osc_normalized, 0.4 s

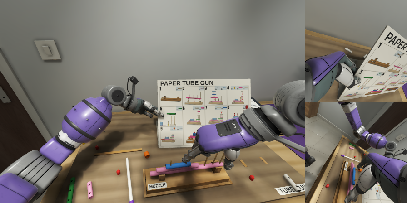R 395 -100 168, 12 2 -99, 3 100 2, 62, tips 15 -6 125, 15 99 125, 6 44 74, -10 40 66. L 622 30 139, -10 -89 -44, -85 -15 50, 0, tips 15 -38 124, 25 -51 126, 6 -52 124, -10 -41 59. Base. Head 7 30. Camera 193 12 456, 86 11 -50, 13 -99 0

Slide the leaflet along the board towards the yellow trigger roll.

[-0.075, -0.452, 0.195, 0.013, 0.080, -0.671, -0.30, 0.000, 0.000, 0.000, 0.000, 0.000, 0.000, 0.000, 0.000, 0.000, 0.000, 0.000, 0.000, 0.017, 0.285, 0.002, -0.001, 0.001, -0.056, 1.00, 0.000, 0.000, 0.000, 0.000, 0.000, 0.000, 0.000, 0.000, 0.000, 0.000, -0.005, -0.010, 0.000, 0.000, 0.000, 0.000, 0.000]
